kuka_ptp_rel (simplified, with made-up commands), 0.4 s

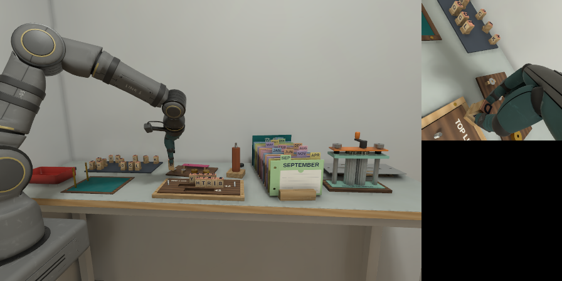R joints 19 20 -34 103 55 61 -100, 414 -248 90, 0 0 -100, 94 35 0, 6, tips 13 26 104, 13 53 105, 6 37 54. Torso joints 441. Base. Camera -308 -474 292, 98 12 -18, 12 -99 -2

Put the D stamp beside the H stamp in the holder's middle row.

PTP_REL {A1 8.69, A2 3.21, A3 -1.64, A4 3.96, A5 15.03, A6 -3.43, A7 -7.76}
GRIP(0.0)
